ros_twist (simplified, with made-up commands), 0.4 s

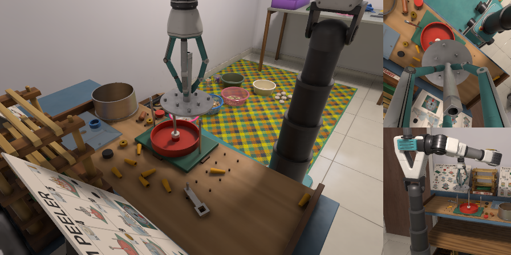R 442 -216 259, 1 0 -100, -14 99 0, 14, tips 0 -12 198, 13 8 199, -12 7 198. Base. Camera 866 172 567, -60 -53 -60, -65 76 -2

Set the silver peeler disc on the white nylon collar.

twist: {linear: {x: -0.030, y: -0.127, z: 0.008}, angular: {x: 0.01, y: 0.00, z: 0.02}}
gripper: {position: 0.028}
thumb: {thumb_x: 0.000, thumb_y: 0.000, thumb_z: 0.000}
index: {index_x: 0.000, index_y: 0.000, index_z: 0.000}
middle: {middle_x: 0.000, middle_y: 0.000, middle_z: 0.000}
cmd_vel: {linear: {x: 0.000, y: 0.000}, angular: {z: 0.000}}
